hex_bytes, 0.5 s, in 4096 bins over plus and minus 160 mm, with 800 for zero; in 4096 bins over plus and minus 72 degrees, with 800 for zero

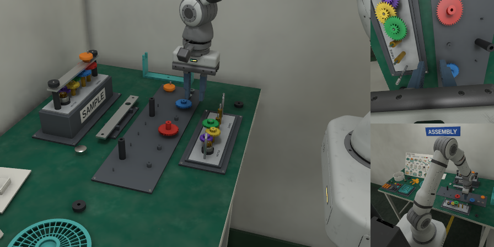R 40 492 908, 0 100 0, -96 0 29, 27. Base. Camera 568, 2 54 84, 100 -3 0

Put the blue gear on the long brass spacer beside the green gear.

5B6A049198068067F2C0C800800800
